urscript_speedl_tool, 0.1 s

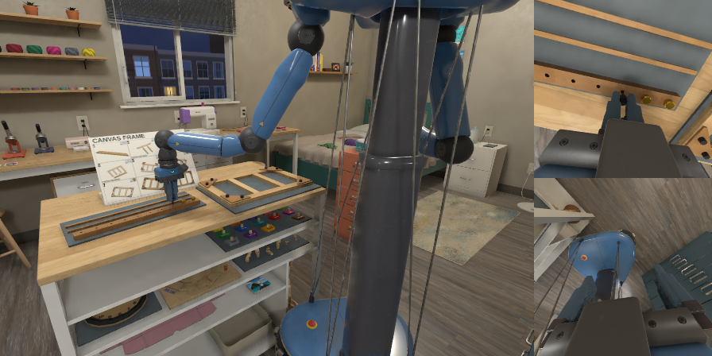R 521 357 1162, 0 100 0, 99 0 11, 94. L -370 408 1009, 0 100 0, 71 0 70, 12. Base. Camera 472, 0 31 95, 100 1 0

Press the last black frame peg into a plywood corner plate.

speedl(in_tool([0.000, 0.000, 0.000, 0.00, 0.00, 0.00]), a=5) # right
rq_move(1) # right
speedl(in_tool([-0.032, 0.127, -0.100, 0.01, 0.01, 0.09]), a=5) # left
rq_move(254) # left
set_base([0.000, 0.000, 0.00])
